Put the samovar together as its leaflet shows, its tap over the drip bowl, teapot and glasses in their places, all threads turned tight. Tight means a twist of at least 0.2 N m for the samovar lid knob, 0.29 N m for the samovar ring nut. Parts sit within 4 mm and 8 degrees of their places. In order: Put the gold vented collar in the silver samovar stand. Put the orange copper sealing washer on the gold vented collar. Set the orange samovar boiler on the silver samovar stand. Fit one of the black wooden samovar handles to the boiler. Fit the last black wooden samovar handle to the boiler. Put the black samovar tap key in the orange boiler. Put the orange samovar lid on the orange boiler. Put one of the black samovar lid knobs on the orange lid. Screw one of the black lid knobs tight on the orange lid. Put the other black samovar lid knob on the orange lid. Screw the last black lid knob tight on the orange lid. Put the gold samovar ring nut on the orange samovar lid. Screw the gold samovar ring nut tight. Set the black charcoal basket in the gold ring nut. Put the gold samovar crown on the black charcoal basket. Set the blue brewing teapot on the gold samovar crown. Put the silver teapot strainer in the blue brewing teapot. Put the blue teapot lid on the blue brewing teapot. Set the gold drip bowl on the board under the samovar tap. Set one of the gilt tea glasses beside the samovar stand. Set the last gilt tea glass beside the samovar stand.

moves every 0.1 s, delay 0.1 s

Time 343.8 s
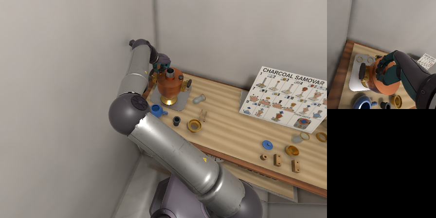C559 R500650403500600501569499572019t515530624i525563626m507564625r490541557l478541552e487578294

Rt501513497i498493498m499493498r500501499
Rt500502500i500499500m500499500r500499500l500499500
R501498498500491500500t500498500i500502500m500502500r500499501l500499501
R501499499499469500500t500497500i500504500m501504500
R501499499499450500500t500496499i500504499m500504499
R502500499500441500500i500503500
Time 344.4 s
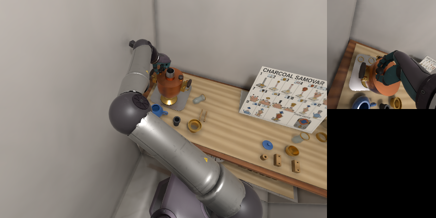C559 R500650403500600500560500580024t515527624i525566626m507566626r490541557l478541552e489575293

R502500498501440500500t500499500i500503500r500500502l501500501
R500499498501442500500r500498503l501498503e588453528
R499497499501445501500i499501500r500499506l501499505
R499495499501448501500
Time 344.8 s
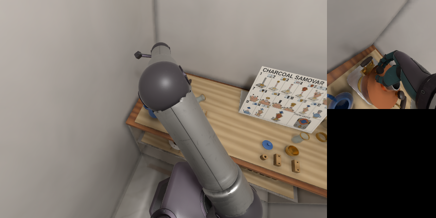C559 R500651403501600498497502600029t515525624i525569626m506569625r490540559l478540553e511556299

R500493500502462502500l500500503
Ri500499499r500500502l500500502
Rr500500502l500500502
Ri500499500
